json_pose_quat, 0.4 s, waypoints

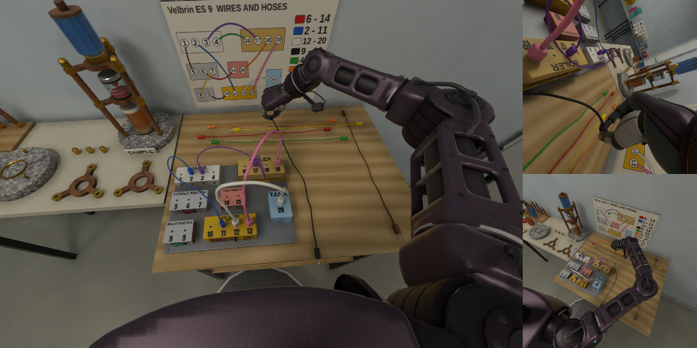R 593 -77 113, 35 4 -93, -11 99 0, 1, tips 13 30 104, 15 50 105, 6 38 53, -9 36 47, -18 35 43. Base. Head -5 57. Camera 121 -8 518, 54 -4 -84, -8 -100 0
{"arm": {"position": [0.593, -0.077, 0.113], "rotation": [0.180, -0.056, 0.982, 0.010], "gripper": 0.001, "thumb": [0.013, 0.030, 0.104], "index": [0.015, 0.050, 0.105], "middle": [0.006, 0.038, 0.053], "ring": [-0.009, 0.036, 0.047], "little": [-0.018, 0.035, 0.043]}, "base": [0.000, 0.000, 0.000], "head": [-0.084, 0.999]}

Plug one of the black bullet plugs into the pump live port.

{"arm": {"position": [0.515, -0.031, 0.157], "rotation": [0.032, -0.094, 0.995, 0.002], "gripper": 0.000, "thumb": [0.015, 0.045, 0.099], "index": [0.016, 0.035, 0.099], "middle": [0.006, 0.038, 0.052], "little": [-0.018, 0.034, 0.044]}, "head": [-0.086, 0.999]}
